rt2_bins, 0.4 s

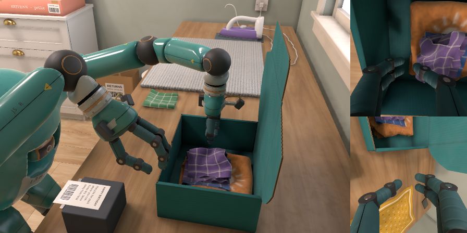R 576 -201 990, 64 1 -77, 77 2 64, 24, tips 0 -21 145, 12 20 147, -12 20 147. L 655 112 851, -1 1 -100, 3 -100 -1, 15, tips 0 17 145, 12 -16 147, -12 -16 147. Base. Camera 726 -640 1382, -20 83 -53, 97 23 0

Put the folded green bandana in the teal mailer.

0 128 128 128 128 128 128 205 128 128 128 128 128 128 128 128 128 126 129 142 130 130 128 224 128 128 128 128 128 128 128 128 128 128 128 128
